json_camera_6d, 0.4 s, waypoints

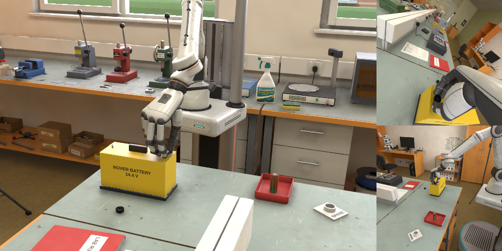R -73 78 1370, -2 95 32, -61 24 -75, 18, tips 21 47 176, 34 86 178, 9 87 178, -14 57 93, -30 56 84. Base. Camera 686, 2 -94 -33
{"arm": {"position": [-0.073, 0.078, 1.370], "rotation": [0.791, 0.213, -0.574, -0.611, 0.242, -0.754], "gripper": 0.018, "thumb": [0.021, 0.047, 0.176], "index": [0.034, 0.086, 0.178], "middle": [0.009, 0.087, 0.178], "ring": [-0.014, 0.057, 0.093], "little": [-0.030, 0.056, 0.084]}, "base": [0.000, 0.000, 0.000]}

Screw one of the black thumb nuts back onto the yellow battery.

{"arm": {"position": [-0.072, 0.078, 1.370], "rotation": [0.747, 0.231, -0.624, -0.665, 0.227, -0.712], "gripper": 0.000, "thumb": [0.024, 0.075, 0.166], "index": [0.031, 0.073, 0.173], "middle": [0.008, 0.074, 0.172], "ring": [-0.014, 0.057, 0.086], "little": [-0.029, 0.057, 0.078]}, "base": [0.000, 0.000, 0.000]}
